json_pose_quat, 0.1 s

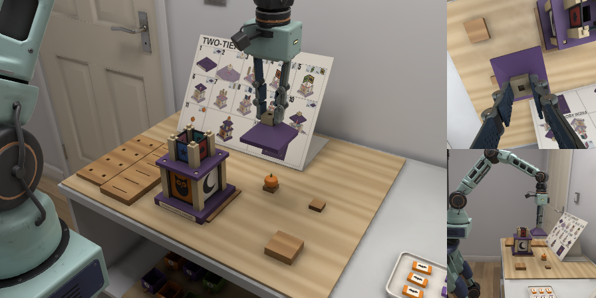R 536 -131 1054, 1 0 -100, -1 100 0, 28. Base. Camera -156 -507 1447, 69 50 -53, 57 -82 -3
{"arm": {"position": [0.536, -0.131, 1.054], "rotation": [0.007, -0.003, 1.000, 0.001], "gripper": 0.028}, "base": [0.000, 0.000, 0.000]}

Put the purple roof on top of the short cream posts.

{"arm": {"position": [0.512, -0.082, 1.068], "rotation": [0.002, -0.003, 1.000, 0.002], "gripper": 0.017}}
